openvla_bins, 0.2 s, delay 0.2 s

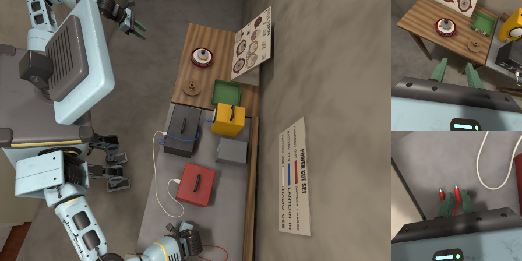R -93 478 974, -39 24 89, 33 -86 38, 22. L -268 -500 1066, 63 25 74, 7 93 -37, 45. Base. Camera 1912, 11 -37 -92

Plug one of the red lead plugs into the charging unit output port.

127 129 131 128 128 128 52 128 128 128 128 128 128 104 128 128 128
